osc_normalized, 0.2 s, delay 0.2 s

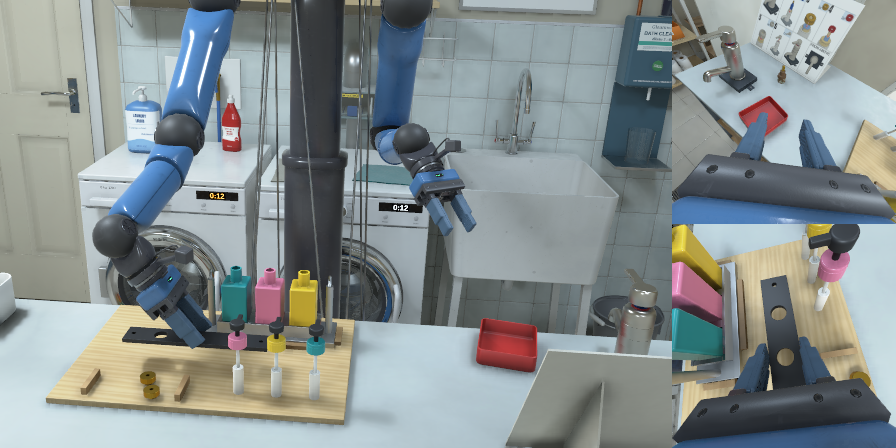R 624 -129 80, 0 62 -79, 100 -1 0, 43. L 408 337 231, 70 43 -57, 53 -85 0, 45. Base. Camera 1687 179 698, -93 -6 -35, -8 100 3

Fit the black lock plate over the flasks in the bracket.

[-0.020, 0.019, 0.085, 0.000, 0.001, 0.007, 0.30, 0.000, 0.000, 0.000, 0.000, 0.000, 0.000, 0.03, 0.000, 0.000, 0.000]
